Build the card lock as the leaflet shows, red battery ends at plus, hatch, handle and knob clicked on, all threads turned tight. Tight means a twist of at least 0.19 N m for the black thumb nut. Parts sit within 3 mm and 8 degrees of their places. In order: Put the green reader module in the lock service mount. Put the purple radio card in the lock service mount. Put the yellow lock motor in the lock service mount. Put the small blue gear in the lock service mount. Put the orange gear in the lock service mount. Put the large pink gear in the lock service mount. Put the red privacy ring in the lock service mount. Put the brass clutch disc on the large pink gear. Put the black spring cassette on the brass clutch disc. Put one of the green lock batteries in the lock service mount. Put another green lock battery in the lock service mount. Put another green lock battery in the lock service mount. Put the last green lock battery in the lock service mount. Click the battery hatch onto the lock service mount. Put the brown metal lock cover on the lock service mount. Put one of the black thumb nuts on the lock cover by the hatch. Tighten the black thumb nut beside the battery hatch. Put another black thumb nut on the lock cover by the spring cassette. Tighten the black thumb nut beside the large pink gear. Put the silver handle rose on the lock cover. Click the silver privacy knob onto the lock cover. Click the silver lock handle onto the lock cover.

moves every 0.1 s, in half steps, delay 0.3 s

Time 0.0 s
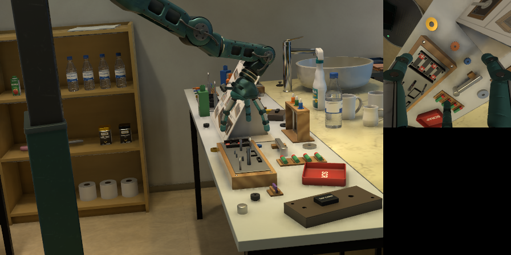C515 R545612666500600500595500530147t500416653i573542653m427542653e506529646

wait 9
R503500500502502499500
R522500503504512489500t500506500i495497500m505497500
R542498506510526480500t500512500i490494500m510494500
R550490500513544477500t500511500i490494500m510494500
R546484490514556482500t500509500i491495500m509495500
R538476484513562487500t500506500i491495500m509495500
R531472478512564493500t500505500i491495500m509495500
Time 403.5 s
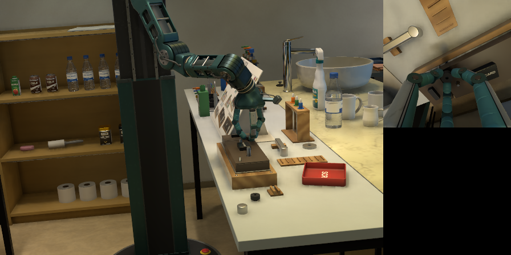C515 R545615643499600500420500440021t500482653i516509653m483510654e487551680

R500500500500536500500t500517491i479488487m522487486
R500500500499536498500t500520489i477487484m525486483
R503500500497538500500t500523487i475486482m527484481
R502500499498538501500m526484481
R502498499500538500500t500522488i474485482
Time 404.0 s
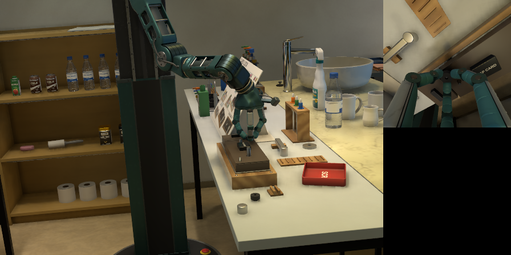C515 R545615642499600501409500458018t500482652i514508651m484509652e485553683

R499498496500536500500m525485482
R499498496500534500500
R499498496498524501500
R498500497i472483480
hold
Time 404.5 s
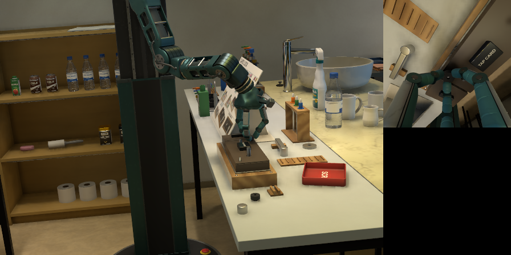C515 R545615643499600501401499487018t500484651i517510652m485508651e482555687

Rt500519489i474485481m528484481
R497500500500502500500t500515492i480488487m522488487
Rt500505498i493496497m508496497
Rt500499500i501500500m500500501
Rt500499500m499500500
Rt500499500i501501500m499501500
R498500501t500499499i502501499m499501499
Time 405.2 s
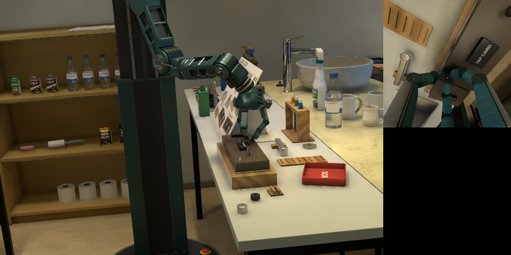C515 R545615642499600500400499498018t500484651i515509652m483510652e481556688

Rt500497499i503502499m497502499
Ri503502500
Rt500498500m499501500
Rt500498501i502501501
Rt500498501m500500501
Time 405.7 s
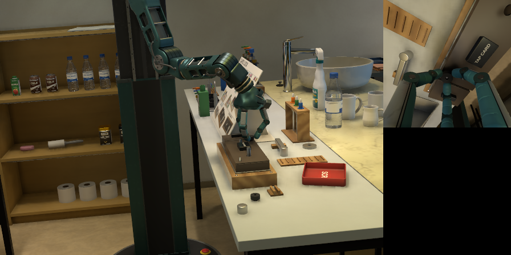C515 R545615642499600500400499498026t500480651i518510651m480512652e481556688

Rt500497501i502501501
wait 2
R500496500500484500500
R501494502500466500500
R500496500500444500500
R498500501502426499500t500502500i497499500m502499500
R500500500502416499500t500507500i496497500m504497500
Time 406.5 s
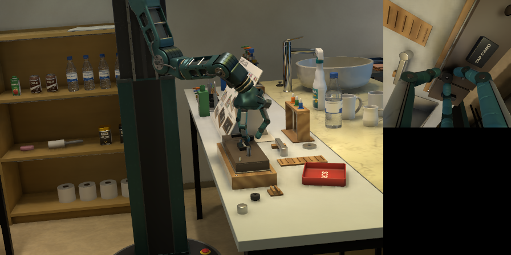C515 R545615643499600500400499495032t500476652i521512653m479512652e481556688

R500500500502418499500t500504500i495497500
R502502499500434500500t500504500i495497500m505497500
R500504500500452500500t500504501i498499500m505497500
R500504500501474502500t500504498i494496497m506496497
Rt500512494i483490490m517490490
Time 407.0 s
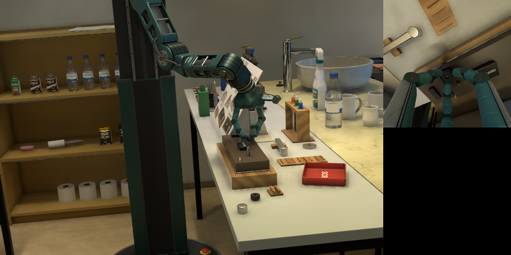C515 R545614643499600500422500437024t500480652i518510653m482510653e487551680

R500502500t500520488i474485482m526485481
Rt500521488i473484481m527484481
hold
Rm527484481
hold
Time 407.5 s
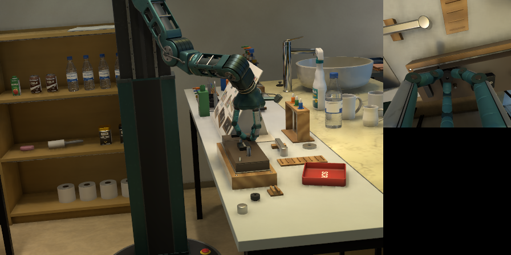C515 R545615643499600501438500422018t500483652i515509652m484509652e490548677

R500500500500508500500
R499500498500518500500
R499500498499524498500
R498500501499524498500t500515492i481489488m521488486
R498500501500524500500i479488487m522487486
R498500501500524500500t500518491i477487485m525485483
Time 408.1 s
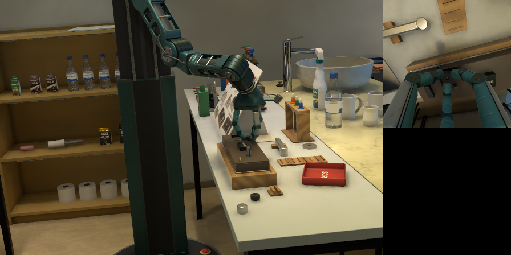C515 R545615643499600501433500425018t500483651i515509651m484509652e490548677

R498500501500520500500t500520489i474485482m528484480
R498500501500514500500i475486483
R498500501500512500500
R498498501500496500500
hold
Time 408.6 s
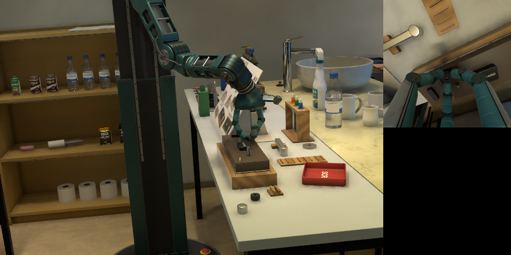C515 R545615643499600500420499439018t500484651i514508651m484509652e487551680

hold
hold
hold
Rt500510495i487493493m515491492
Rt500501500i499500500m501500500
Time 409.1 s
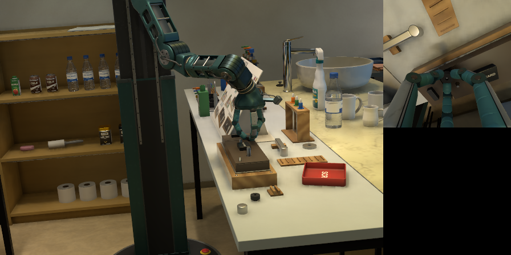C515 R545615642499600500421499439018t500484651i514508651m483510652e487551680

Rt500499500i501500500m499500500
R498500501t500499500i501501500m499500500
Rt500498499i501501499m499501499
Rt500498499i501501499m498501499
Rt500497500i502501500m497502500
Rt500498500i502501499m498501500
Ri502501500
Rt500498500i502501500
Rt500498501i502501501
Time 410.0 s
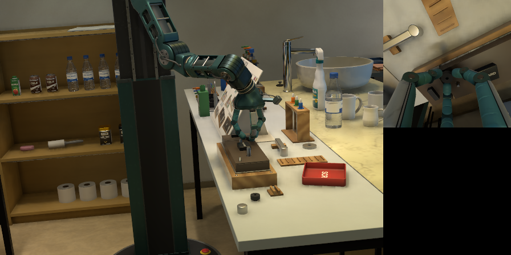C515 R545615643499600500421499439027t500479651i518510652m480512652e487551680

Rt500498501i502501501
Rt500498501
R500488500t500501500i498499500m502499500
R500470500499500498500t500505498i493496497m507496497
R502460499t500501500i498499500m502499500
R506466495t500498501i502501501m498501501
R511478491
R513490490
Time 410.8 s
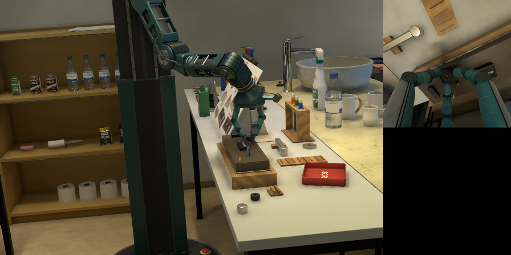C515 R545612643500600500421500439027t500478651i519511652m481511651e487551680

R510498493
hold
hold
hold
hold
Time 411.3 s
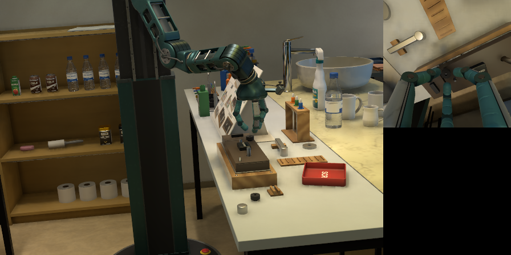C515 R547607641500600500421500439030t500476652i520512652m480512652e488550679

B506500500
B516500500
B529500500
B541500500
B551500500
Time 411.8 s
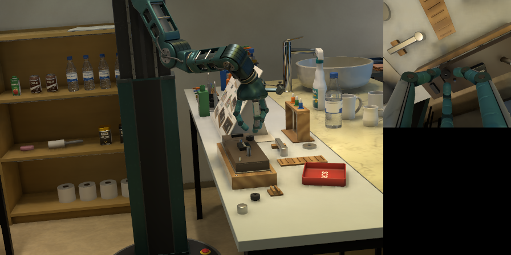C515 R548607641500600499421500439030t500476652i520512652m480512652e489550678

B559500500
B564500500
B568500500
B570500500
B570500500
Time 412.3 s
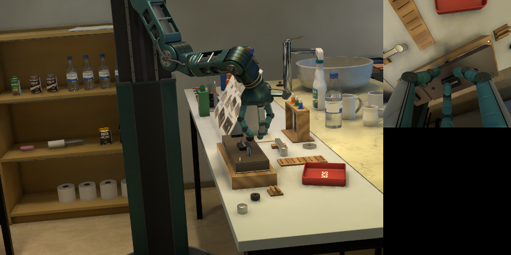C515 R549607619500600499421500439030t500476652i520512652m480512652e490550657

B566500500
B560500500
B553500500
B544500500
B533500500
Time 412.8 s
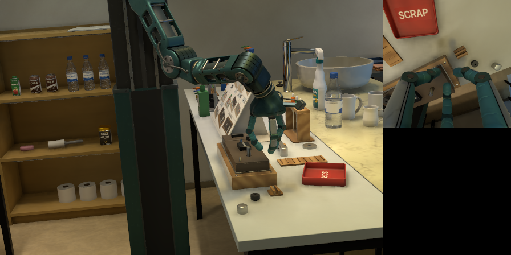C515 R552607584500600500421500439030t500476652i520512652m480512652e493550622

B521500500
hold
hold
hold
hold
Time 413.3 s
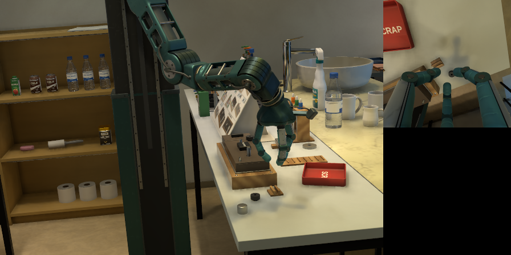C515 R554608563500600500421500439030t500476652i520512652m480512652e494550601

hold
hold
R482516499500494500500
R460530503502486499500
R438544507502480499500
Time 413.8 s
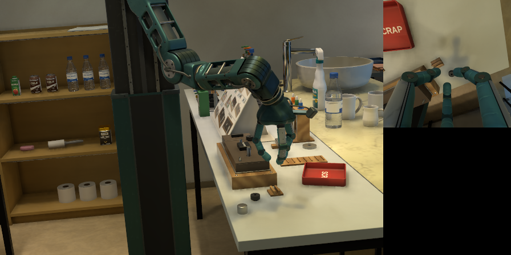C515 R553607563500600499421500439030t500476652i520512652m480512652e494550601

R432550507500476500500
R446552506498482501500
R468546502501490502500
R488534501501496502500
R499520498500498500500
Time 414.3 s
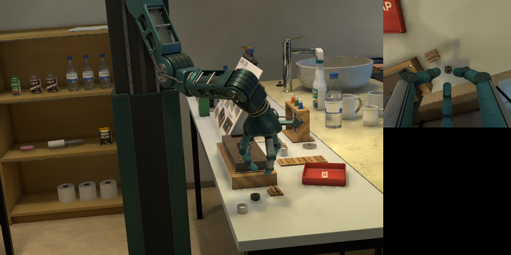C515 R543615564501600500429500430030t500476652i520512652m480512652e489553603

R500508500
hold
hold
R500500500
hold
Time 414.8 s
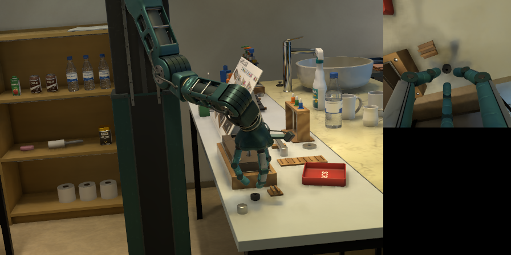C515 R539623564500600500433500426030t500476652i520512652m480512652e487553603

hold
hold
hold
R498520501
R498538504
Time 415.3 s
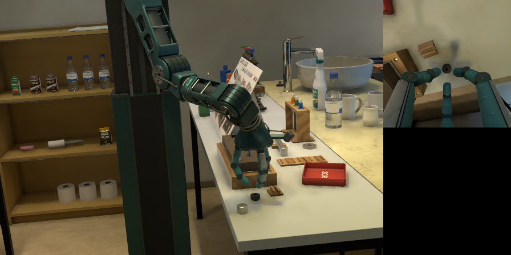C515 R539623564500600500433500426030t500476652i520512652m480512652e487553603

R498544504
R501536502
R502526499
R500518500
hold
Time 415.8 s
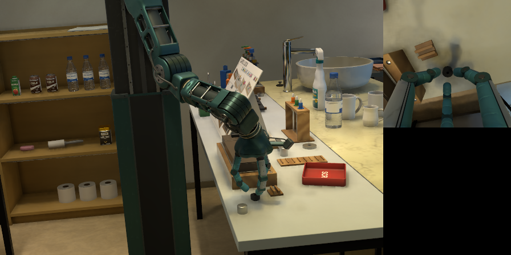C515 R539629565500600500432500426030t500476652i520512652m480512652e488553602

hold
hold
R500500500t500505500i496498500m504498500
hold
Rt500505500i496497500m504498500
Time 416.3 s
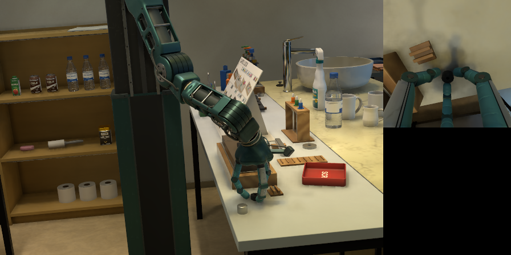C515 R539633565500600500432500426030t500476652i520512652m480512652e489552601

Rt500505500i495497500m504498500
Rt500501500i499499500m501499500
Rt500504498i494496497m506496497
Rt500508496i489494494m511493494
Rt500511495i486492492m514492492
hold
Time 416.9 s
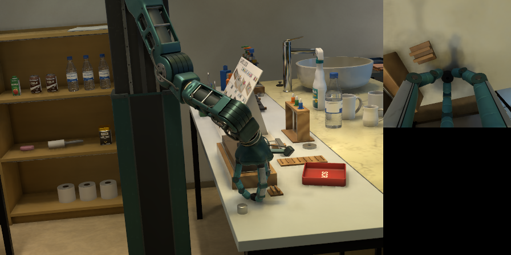C515 R539633565500600500432500426022t500481653i517510653m483510653e489552601

hold
R500478500
R500456497
R498436481498504501500
R495426464498510501500
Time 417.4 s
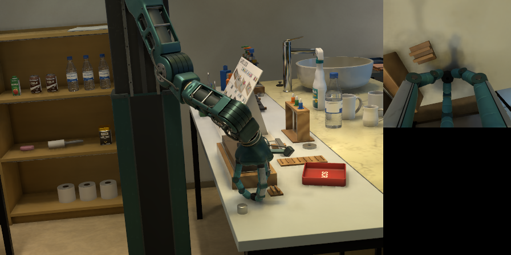C515 R539633565500600500432500426019t500482652i516509652m484509652e489552601

R493430448500514500500
R492442443500514500500
R494458452500512500500
R497470467501510502500
R498482481
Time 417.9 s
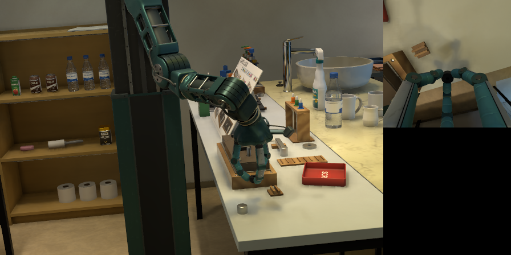C515 R538617557500600499427500431019t500482652i516509652m484509652e487552600

R499488488500502500500
hold
hold
hold
B496500500
